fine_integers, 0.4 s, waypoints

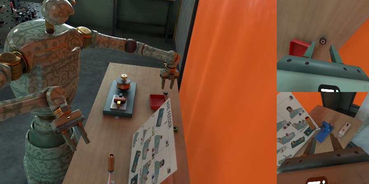R 553 -328 217, 78 -21 -59, -27 -96 -1, 48. L 568 500 66, 0 -1 -100, 73 68 -1, 48. Base. Camera 1006 -821 886, -37 76 -54, 87 49 9
55330,-32772,21676,26773,-3708,13607,4751,56839,49977,6618,12541,28737,-209,4767,0,0,0

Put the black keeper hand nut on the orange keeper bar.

55327,-32774,21688,26772,-3709,13611,4751,56777,50028,1913,11914,29021,-153,4767,0,3,-2
